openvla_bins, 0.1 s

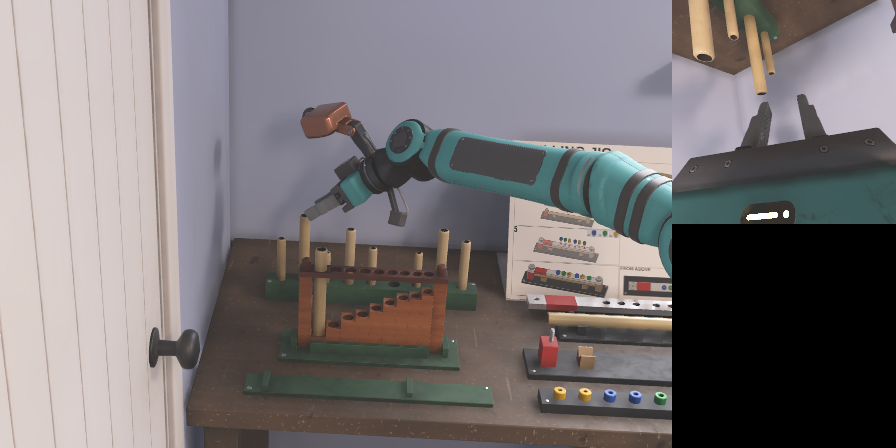R -31 -28 1889, -74 42 53, -38 39 -84, 35. Camera 1008, 3 -90 -44

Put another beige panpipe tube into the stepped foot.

124 132 138 128 128 128 81
